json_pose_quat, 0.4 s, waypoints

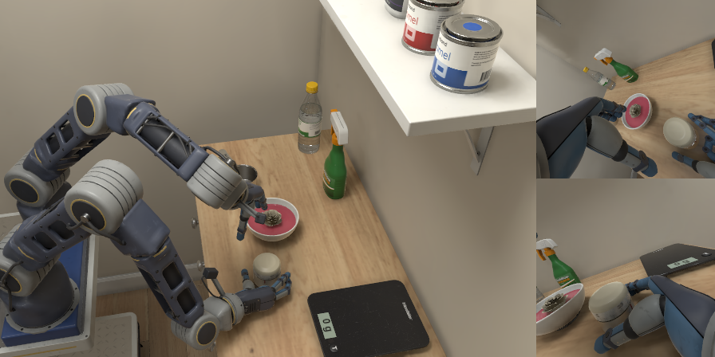R 704 -216 25, 34 88 -32, 93 -36 0, 81, tips 13 -8 104, 20 87 105, 5 87 105, -8 34 54. L 682 -181 173, 0 0 -100, -60 -80 0, 81, tips 12 10 104, 18 -88 105, 3 -88 106, -11 -89 102. Camera 566 -959 985, 14 73 -66, 98 -19 0
{"right": {"position": [0.704, -0.216, 0.025], "rotation": [0.329, -0.671, -0.460, -0.479], "gripper": 0.081, "thumb": [0.013, -0.008, 0.104], "index": [0.020, 0.087, 0.105], "middle": [0.005, 0.087, 0.105], "ring": [-0.008, 0.034, 0.054]}, "left": {"position": [0.682, -0.181, 0.173], "rotation": [0.000, 0.948, -0.317, 0.002], "gripper": 0.081, "thumb": [0.012, 0.010, 0.104], "index": [0.018, -0.088, 0.105], "middle": [0.003, -0.088, 0.106], "ring": [-0.011, -0.089, 0.102]}}

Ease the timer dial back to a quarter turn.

{"right": {"position": [0.695, -0.241, 0.039], "rotation": [0.328, -0.672, -0.460, -0.479], "thumb": [0.013, -0.010, 0.104], "index": [0.020, 0.089, 0.105], "middle": [0.005, 0.089, 0.105], "ring": [-0.008, 0.033, 0.055]}, "left": {"position": [0.679, -0.177, 0.187], "rotation": [0.000, 0.949, -0.316, 0.000], "index": [0.018, -0.089, 0.104], "middle": [0.003, -0.090, 0.106], "ring": [-0.011, -0.090, 0.102]}}
